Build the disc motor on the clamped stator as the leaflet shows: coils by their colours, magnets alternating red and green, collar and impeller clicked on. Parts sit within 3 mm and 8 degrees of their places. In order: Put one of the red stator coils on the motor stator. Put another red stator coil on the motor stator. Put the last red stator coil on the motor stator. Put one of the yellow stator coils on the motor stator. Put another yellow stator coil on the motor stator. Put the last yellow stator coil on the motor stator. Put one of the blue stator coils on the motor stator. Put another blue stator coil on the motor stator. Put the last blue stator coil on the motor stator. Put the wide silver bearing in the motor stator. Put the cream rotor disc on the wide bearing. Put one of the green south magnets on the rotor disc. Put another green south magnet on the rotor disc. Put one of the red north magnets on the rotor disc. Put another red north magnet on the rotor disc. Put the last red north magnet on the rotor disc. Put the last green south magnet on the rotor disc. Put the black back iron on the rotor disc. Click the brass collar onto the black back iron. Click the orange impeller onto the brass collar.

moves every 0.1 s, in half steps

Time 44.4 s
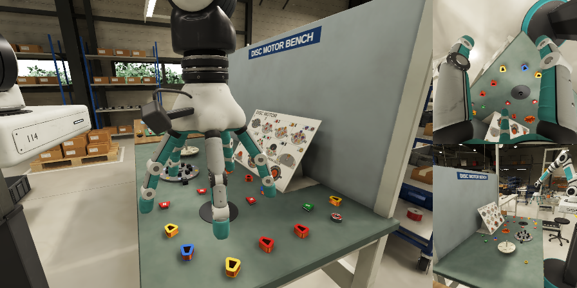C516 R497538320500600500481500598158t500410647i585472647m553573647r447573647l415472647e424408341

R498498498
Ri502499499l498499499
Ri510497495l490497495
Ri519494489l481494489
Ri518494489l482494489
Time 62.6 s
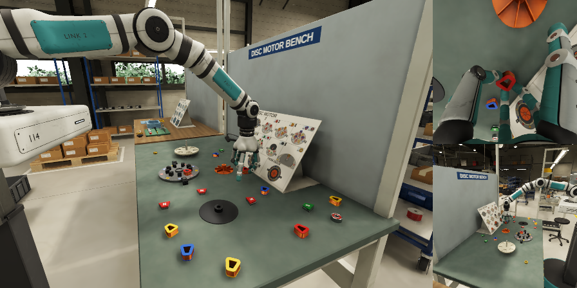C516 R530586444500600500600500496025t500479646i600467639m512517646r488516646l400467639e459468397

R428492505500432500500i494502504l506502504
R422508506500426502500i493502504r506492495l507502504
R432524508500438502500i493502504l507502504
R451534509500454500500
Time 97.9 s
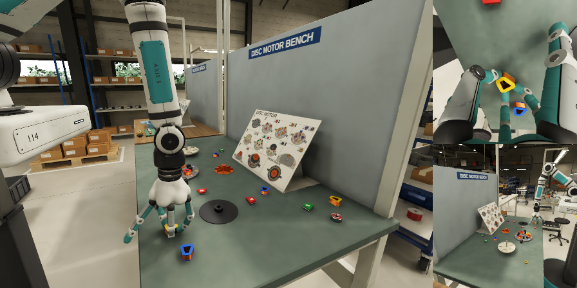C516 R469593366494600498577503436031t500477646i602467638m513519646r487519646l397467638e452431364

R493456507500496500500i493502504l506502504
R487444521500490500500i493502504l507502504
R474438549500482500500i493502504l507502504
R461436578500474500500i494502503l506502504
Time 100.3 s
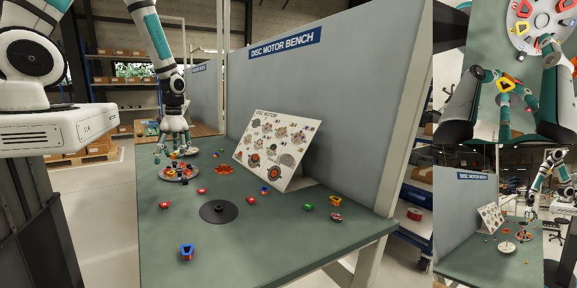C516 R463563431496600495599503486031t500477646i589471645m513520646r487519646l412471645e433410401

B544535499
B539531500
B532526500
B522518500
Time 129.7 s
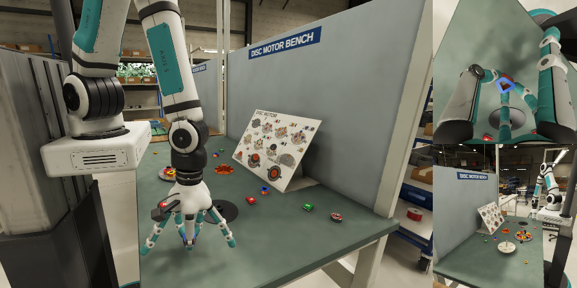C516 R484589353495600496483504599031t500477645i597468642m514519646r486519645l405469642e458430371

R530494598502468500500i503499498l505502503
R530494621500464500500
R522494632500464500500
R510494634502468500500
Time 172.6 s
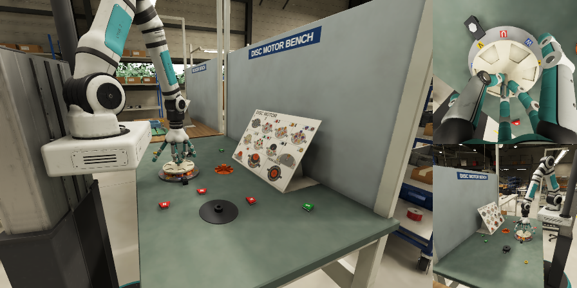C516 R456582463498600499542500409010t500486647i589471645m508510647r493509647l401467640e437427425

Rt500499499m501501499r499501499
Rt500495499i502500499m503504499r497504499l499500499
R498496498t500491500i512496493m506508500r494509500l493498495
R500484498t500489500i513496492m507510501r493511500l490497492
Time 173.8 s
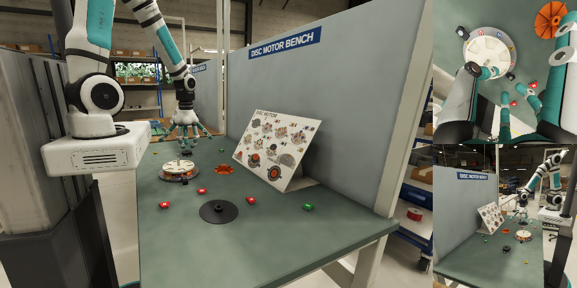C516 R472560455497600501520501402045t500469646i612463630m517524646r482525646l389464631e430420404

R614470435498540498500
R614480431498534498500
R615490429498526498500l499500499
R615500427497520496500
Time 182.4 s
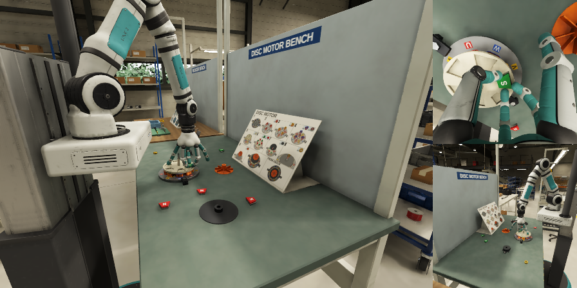C516 R470586462500600500525500403029t500478646i591470645m513518645r486519646l406470644e445430427

R500486498t500492501i514496491m505506501l490497493
R500476498i512496492l487496490
R498472500i511496492l489496491
R499474508t500499500i508497493m501501500l493497494
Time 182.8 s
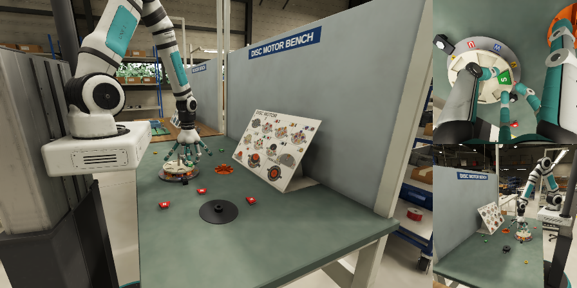C516 R470582462500600500525500403043t500470647i608465634m518524646r482524647l393466635e443428424

R501478530i505498495l496498496
R504482556i503499497l496499496
R511488585500502500500
R519492606
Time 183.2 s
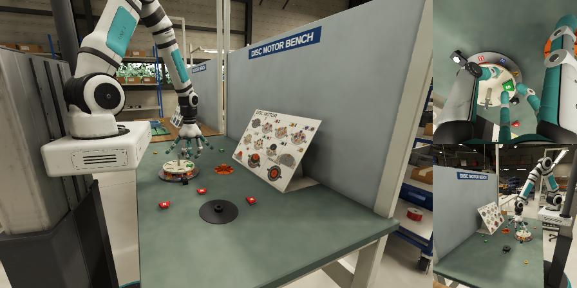C516 R471578475500600500525500403044t500470647i610464632m518524646r482524647l392465633e442430428

R530496612500502500500i504499496
R540500613500504500500
R550506609502506500500
R555510606502506500500
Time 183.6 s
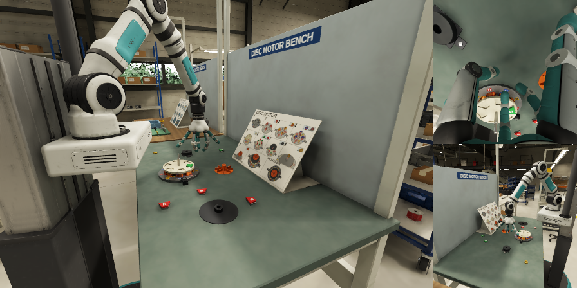C516 R480579500500600499522499402044t500470647i611464631m518524646r482524647l391465633e447439441

R559514601502508500500
R560516597502508500500
R559518593502510500500
R561520589502512498500
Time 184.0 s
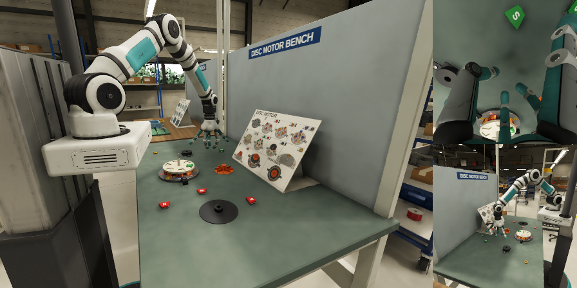C516 R494582522499600499516499401044t500470647i611464631m518524646r482524647l391465633e455455453

R557522581502514498500
R551522572502516500500
R542520555502516500500
R531518539504514497500
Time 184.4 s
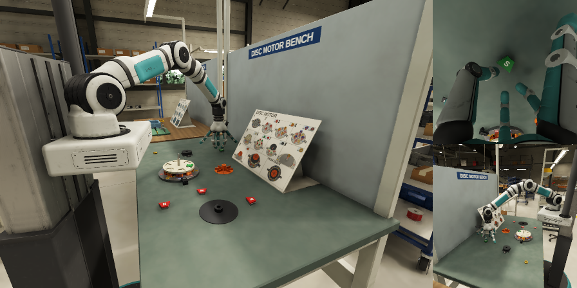C516 R505588538499600499504499400044t500470647i611464631m518524646r482524647l391465633e461474462

R518512523504512497500
R508508513502510500500
R503504506
hold
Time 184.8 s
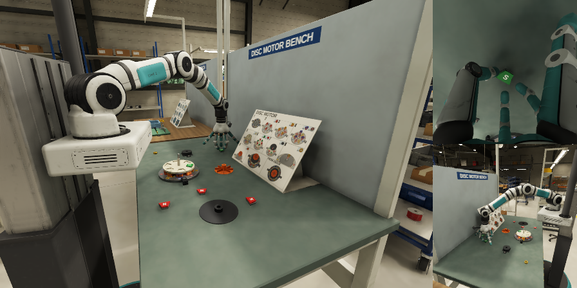C516 R508591542500600500497500400044t500470647i611464631m518524646r482524647l391465633e462480464

hold
hold
hold
hold
R497496496
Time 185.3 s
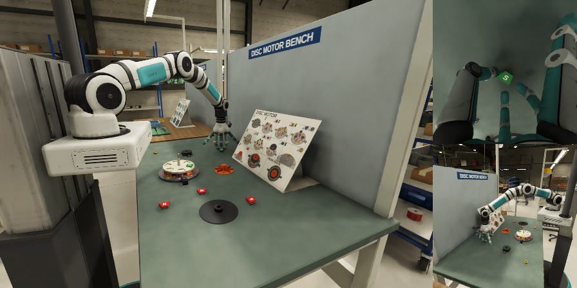C516 R508591542500600500497500400044t500470647i611464631m518524646r482524647l391465633e462480464

hold
hold
hold
R499514496500502498500t500503500i502499498m498498500r502497500l496498496
R499528496t500507500m496495500r505494500
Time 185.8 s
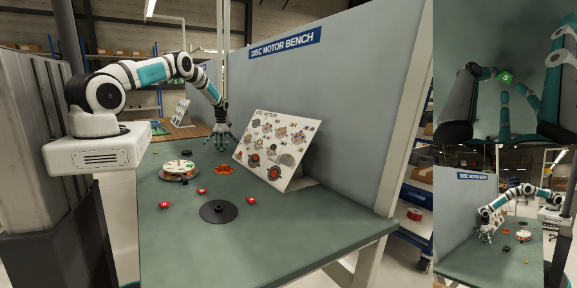C516 R508592542500600500497500400043t500470647i611464631m518524646r483524647l391465633e462481464

R498524498500500500500t500510500m494492500r506491500
R498508498t500505500m494492500r504495500
Rt500505500m497496500r503495499
R499498496t500501499m499499499r501498499
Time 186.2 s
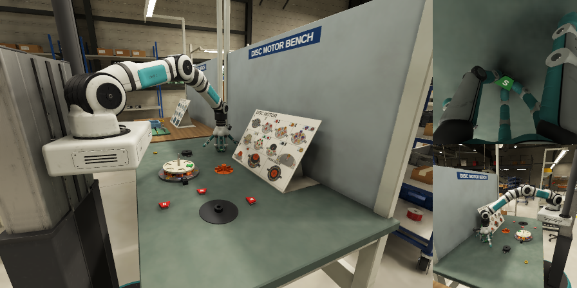C516 R508595542500600500497500400026t500478647i611464631m513517647r488517647l390464632e462483464

Rt500505498i500500499m498498498r503496498l498500499
Rt500507496i497501503m497496497r504496497l502501502
Rt500506497i494502505l505502504
R497496496i494502505m497495498l506502505
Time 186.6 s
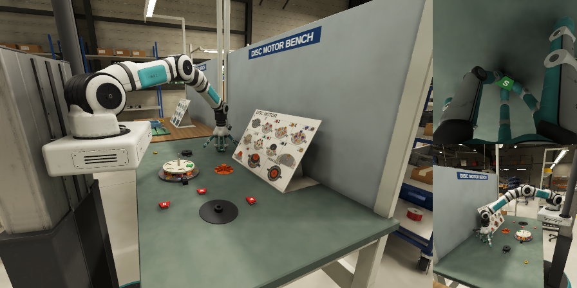C516 R508595542500600500497500400025t500480646i606465635m513517646r488516646l393465634e463483464

R497494496i495502504l506502505
R498488498i495502504l506502505
R498476498m496495497l506502504
R497464494i497501502r503497499l503501502
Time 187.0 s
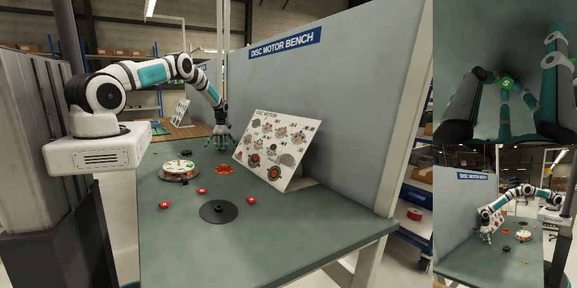C516 R508592542500600500497500400024t500480646i601467639m513517647r489515646l400468640e462482464

R495454481500498500500
R492448465500496500500t500506497m495495496r503496498l503501502
R489456447500488500500t500507497i498501501m495494496r504496497
R487470437500480500500t500508497i497501502m494494496r505495497
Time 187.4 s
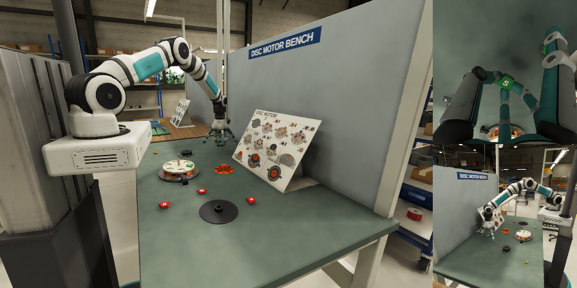C516 R506583533500600500503500400024t500480646i599468641m513517646r489515646l402468641e461469459

R491484447500484500500i496501502l502501501
R494492465500490500500t500508496i496501502
R497496482l502501501
Ri497501502m495493496r505496497l503501501
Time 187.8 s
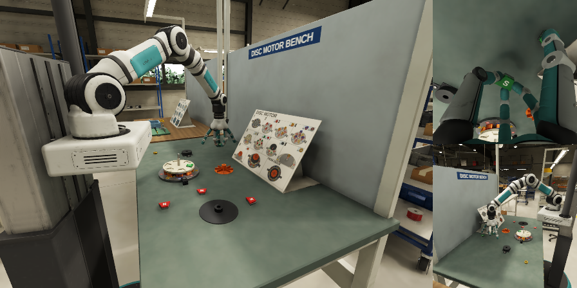C516 R505582527500600500510500401024t500481646i594469643m513517646r489515646l405469642e460461455

R498498498498500500500i496501502
Ri497501501l503501501
Rm494493496l504501502
Ri498501500 B499500500
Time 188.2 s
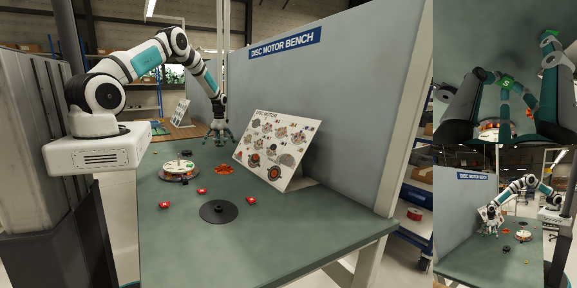C516 R505582527500600499510499401024t500481646i591470644m513517646r489515646l409471644e460462455

B493497500
R497496496 B483491500
B470485500
B459481500
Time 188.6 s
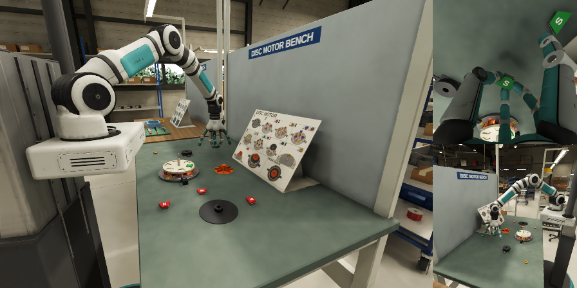C516 R497582521500600499510499401024t500481646i589471645m513517646r489515646l411471645e453461450

B452477499
B447475499
B446474500
B448475500
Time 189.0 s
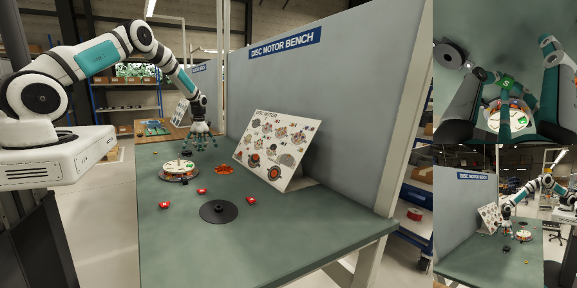C516 R476582505500600499510499401024t500481646i589471645m513517646r489515646l411471645e433461436

B452477499
B460481499
B470486500
B482491500
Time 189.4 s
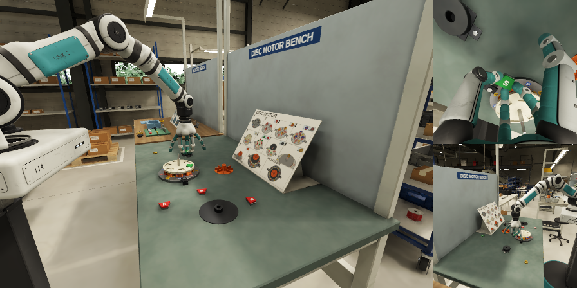C516 R462582495501600500510500400024t500481646i589471645m513517646r489515646l411471645e418462424

hold
hold
hold
hold
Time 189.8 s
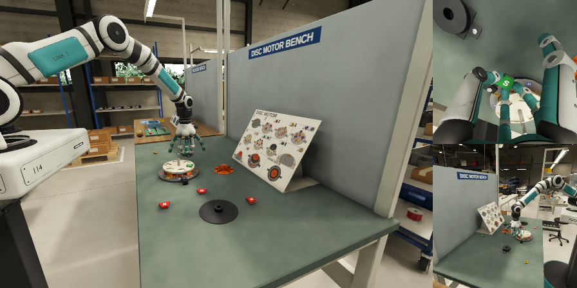C516 R462582495500600499510499400024t500481646i589471645m513517646r489515646l411471645e416462423

hold
hold
hold
hold
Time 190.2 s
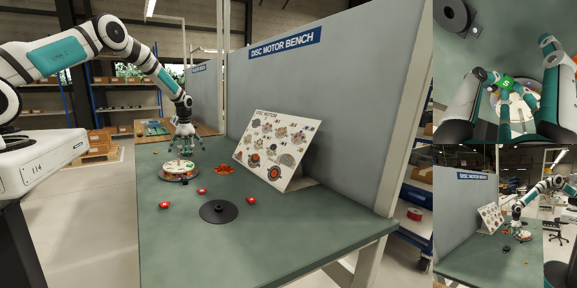C516 R462582494500600499510499400024t500481646i589471645m513517646r489515646l411471645e416462423

R488494490i500500501m493493495r505497497
R476490480500498500500
R455484465500490500500
R438482450500480500500
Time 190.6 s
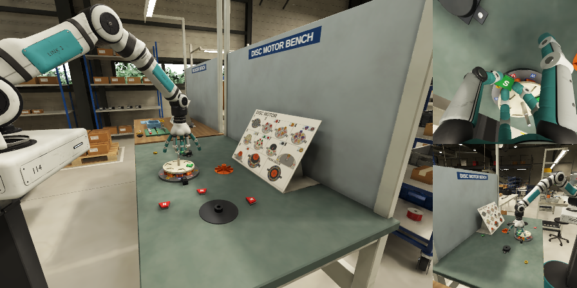C516 R455580489500600499515499401024t500481646i589471645m513517646r489516646l411471645e414456421

R425480434500466500500
R421482421500454500500
R435488418500456500500
R457494420500468502500
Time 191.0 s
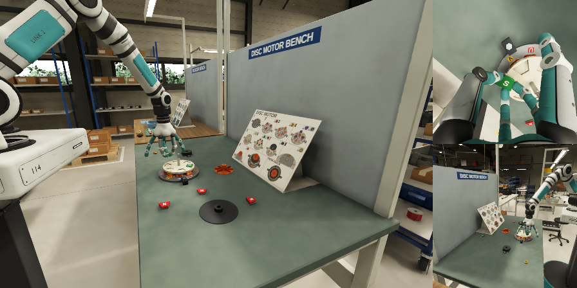C516 R440577473501600500544500410024t500481646i589471645m513517646r489516646l411471645e405442412

R492502420498482502500
R520508421498492502500
R538512430
R542514442500500500500
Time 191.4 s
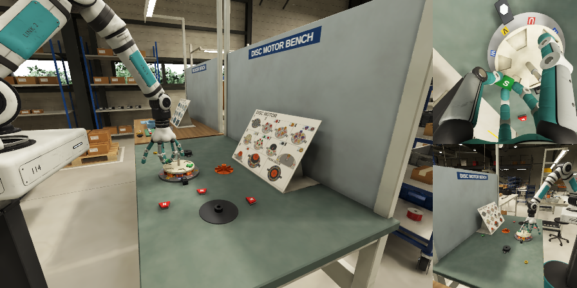C516 R445580457500600500549500413024t500481646i589471645m513517646r489516646l411471645e407438405

R531514460
R516514477
Rt501507497m492493496
R501500496
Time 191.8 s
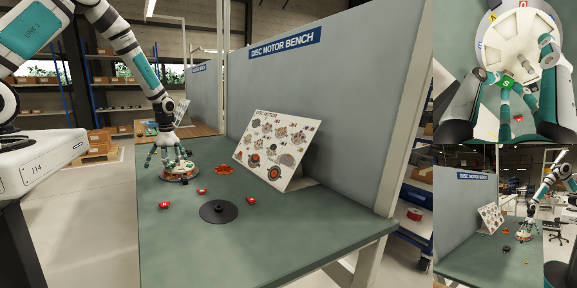C516 R448582453500600500549500413024t500481646i589471645m513518646r489516646l411471645e410439403

hold
hold
R498498498
R496502499500498500500
R496506499500496500500
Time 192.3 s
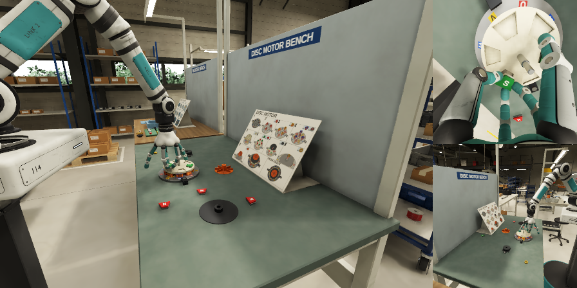C516 R448583453500600500550500413024t500481646i589471645m512518647r489516646l411471645e410439404

R498508498t501507497m492492495r505496498
R500508498
R499508496
R497508496
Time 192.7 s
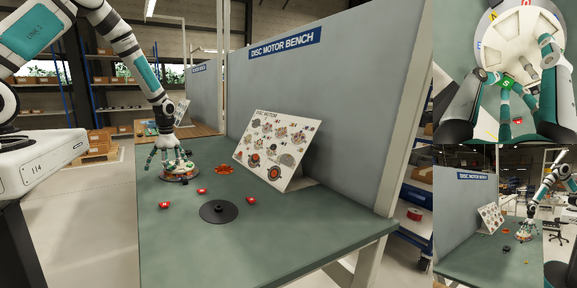C516 R448585453500600500551500414024t500481646i589471645m512518647r489516647l411471645e411440405

hold
R498500498
hold
hold
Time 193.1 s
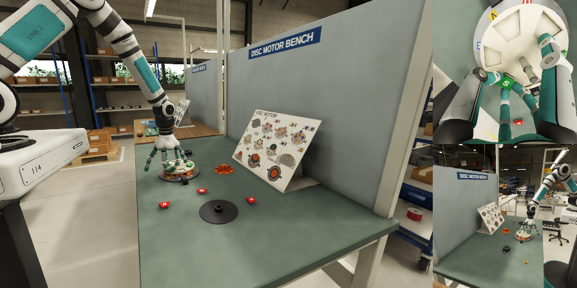C516 R448586453500600500551500414024t500481646i589471645m512518647r489516647l411471645e411441405

Rt501505497m494493496r504497498
R500496498t500502499m498497498r502499499
Rt500499500m500501500r500501500
Rm500501500
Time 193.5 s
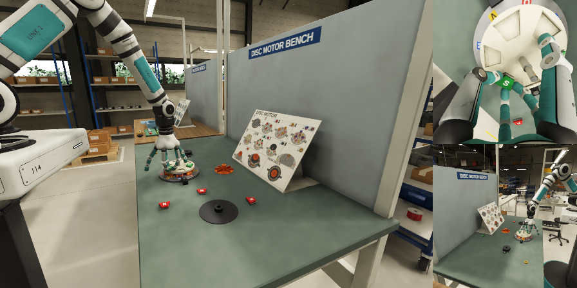C516 R448586453500600500551500414026t500480646i589471645m513519647r488517647l411471645e411441405

Rt500499500m500501500r499501500
Rt500499500
Rt500497500m501502500r498502500
R498496498t500492500i507498496m503505500r496506500l493498496
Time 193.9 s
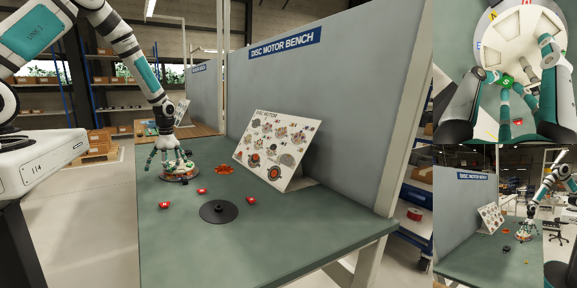C516 R448586453500600500551500414030t500478646i589471645m514520647r487518647l411471645e411441405

R497484496t500490500i513496492m505506500r495507500l487496492
R499472496t500493500i518494488l484495491
R507464493t500497500i515495490m502502499l485495489
R517460483i511496491l490497492
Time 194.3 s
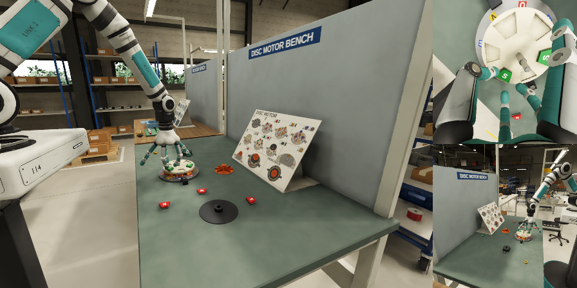C516 R449580452500600500551500414045t500469646i608465633m518525646r482524647l394465635e410438402

R540466462500506500500i506498495l493498494
R567476443500512500500i503499497l495498496
R589488429500516500500i503499497r500500499
R604498423500520500500i504499496
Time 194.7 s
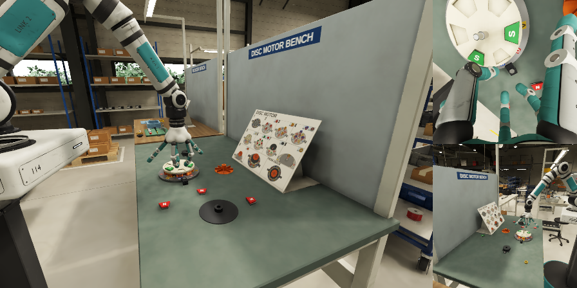C516 R466576439500600500542501409045t500469646i610464632m518525646r482524647l387463629e414436395

R608508424500522500500
R611518429500522498500m500500501
R614524433500522498500
R614526435498522498500
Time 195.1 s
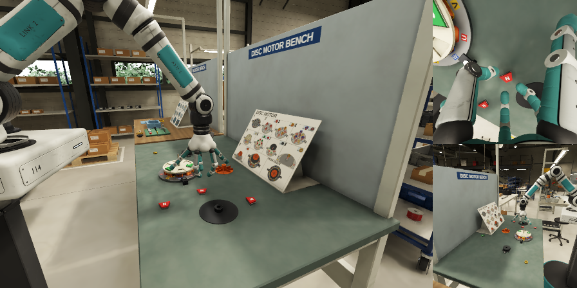C516 R490580424499600501526501404045t500469646i610464632m518525647r482524646l387463629e428442389

R614524435498524498500
R612524435500524498500
R610524436500524498500
R605524439500524498500
